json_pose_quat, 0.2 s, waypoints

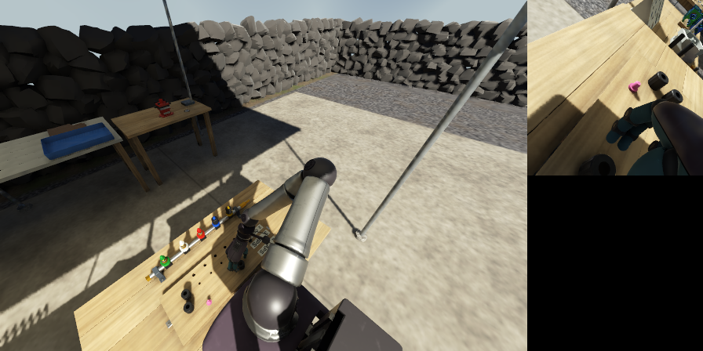R 299 -68 53, -1 -1 -100, -14 99 -1, 48, tips 15 15 124, 24 78 126, 6 78 125, -10 40 66, -21 39 60. Base. Camera -1 92 888, 51 -53 -68, -72 -69 0
{"arm": {"position": [0.299, -0.068, 0.053], "rotation": [0.006, 0.069, -0.998, 0.006], "gripper": 0.048, "thumb": [0.015, 0.015, 0.124], "index": [0.024, 0.078, 0.126], "middle": [0.006, 0.078, 0.125], "ring": [-0.010, 0.040, 0.066], "little": [-0.021, 0.039, 0.060]}, "base": [0.000, 0.000, 0.000]}

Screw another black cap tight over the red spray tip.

{"arm": {"position": [0.301, -0.068, 0.038], "gripper": 0.038, "thumb": [0.015, 0.020, 0.124], "index": [0.024, 0.072, 0.126], "middle": [0.006, 0.073, 0.125], "little": [-0.022, 0.040, 0.059]}}
